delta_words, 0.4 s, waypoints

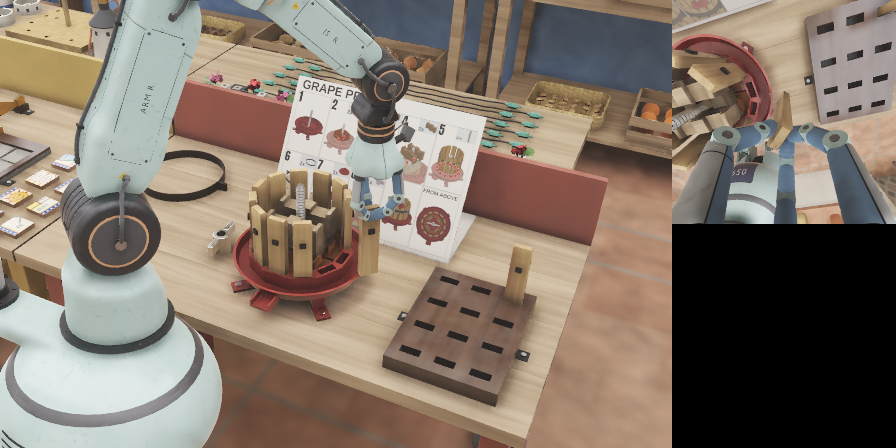R 74 723 1061, 0 100 1, 34 1 -94, 8, tips 0 -16 146, 6 7 142, -6 7 143. Base. Camera 946, 1 58 82, 100 -2 0

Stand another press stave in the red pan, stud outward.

R left 71 away 22 tipaway 1 ccw 14 tipleft 1 close 8t500523487i488484489m512483488 B500500500
